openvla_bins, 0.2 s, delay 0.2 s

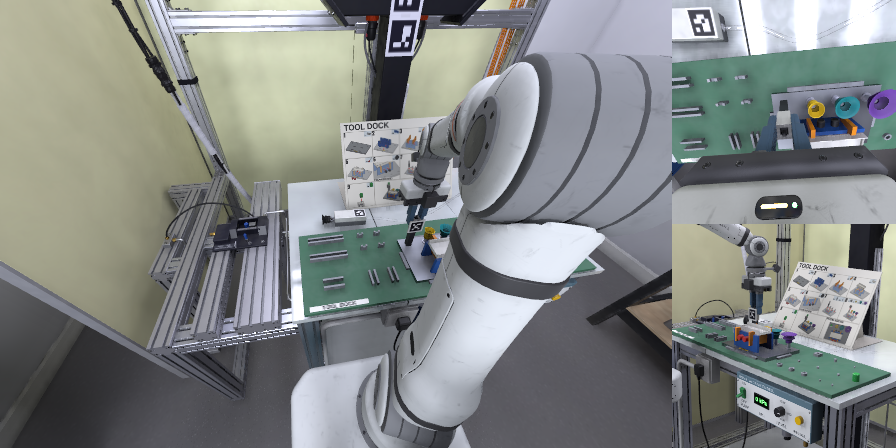R 219 -13 643, 0 72 70, 99 -12 12, 19. Camera 562, 0 -72 -69

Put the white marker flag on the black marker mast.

128 128 128 128 128 128 75
